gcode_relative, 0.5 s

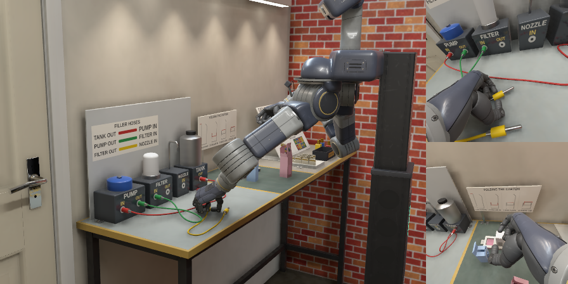R 443 -418 229, 19 62 -76, 96 -29 0, 19, tips 17 23 106, 17 71 108, 6 43 74, -10 40 66, -21 39 60. L 462 108 -4, 11 -32 -94, -95 -32 -1, 7, tips 17 -30 106, 18 -62 108, 6 -43 74, -10 -40 66, -21 -39 59. Base. Camera -215 1529 534, 41 -89 -18, -91 -42 1

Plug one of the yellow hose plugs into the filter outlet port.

T1 G91 G1 X0.3 Y-0.1 Z-0.2 A0.0 B0.0 C0.0 S19.0
T2 G91 G1 X0.3 Y0.0 Z9.7 A0.0 B0.0 C0.0 S0.0
T2 M100 (thumb) 1.3 -4.9 -2.8
T2 M100 (index) 0.9 5.6 -3.4
T2 M100 (middle) 0.6 0.1 -2.0
T2 M100 (ring) 0.1 0.3 -2.0
T2 M100 (little) -0.3 0.0 -1.6
